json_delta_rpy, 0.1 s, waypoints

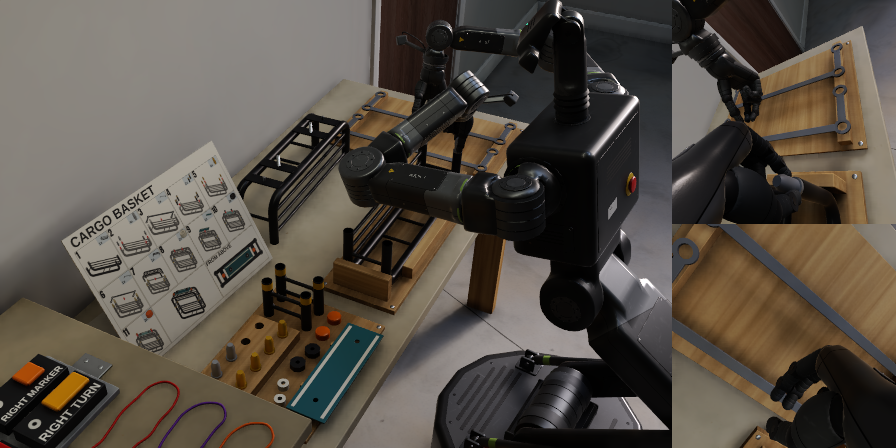R 556 -281 102, -8 77 -63, 7 -62 -78, 14, tips 15 32 125, 24 62 126, 6 61 125, -10 40 66, -21 39 59. L 367 -148 153, 0 1 -100, -59 81 1, 4, tips 16 -35 124, 16 -62 125, 7 -45 63, -10 -42 56, -22 -42 51. Base. Camera -332 1403 1180, 45 -66 -60, -83 -56 0

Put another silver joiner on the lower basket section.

{"right": {"position": {"x": 0.1, "y": 0.8, "z": 0.2}, "rotation": {"roll": -0.3, "pitch": -0.3, "yaw": 0.6}, "index": {"index_x": 0.2, "index_y": -0.4, "index_z": -0.8}, "middle": {"middle_x": 0.0, "middle_y": 0.2, "middle_z": 0.1}, "ring": {"ring_x": -0.2, "ring_y": 0.2, "ring_z": 0.6}, "little": {"little_x": 0.2, "little_y": -0.3, "little_z": 1.0}}, "left": {"position": {"x": 0.0, "y": 0.5, "z": -0.2}, "rotation": {"roll": 0.1, "pitch": 0.0, "yaw": 0.0}, "grip": 0.06, "thumb": {"thumb_x": 0.1, "thumb_y": 2.3, "thumb_z": 0.1}, "index": {"index_x": 0.0, "index_y": -1.0, "index_z": 0.0}, "middle": {"middle_x": 0.0, "middle_y": 0.7, "middle_z": -0.3}, "ring": {"ring_x": 0.5, "ring_y": 1.3, "ring_z": 1.4}, "little": {"little_x": 0.5, "little_y": 0.5, "little_z": 0.8}}, "base": {"forward": -0.1, "left": 0.2, "turn_left": 0.0}}
